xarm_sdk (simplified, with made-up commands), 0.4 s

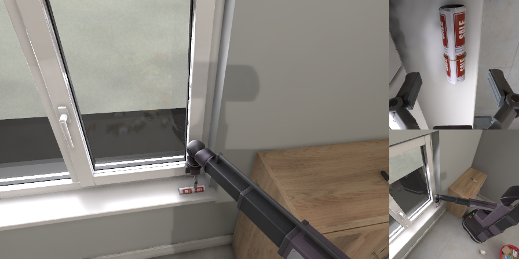R 623 557 86, 0 0 -100, -95 -31 0, 69. Camera -124 511 960, 79 6 -61, 12 -99 5
arm.set_servo_cartesian([622.7, 557.1, 86.0, -179.8, 0.2, -71.8])
arm.set_gripper_position(844)

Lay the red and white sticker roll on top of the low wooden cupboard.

arm.set_servo_cartesian([622.7, 557.2, 65.3, -179.8, 0.2, -71.8])
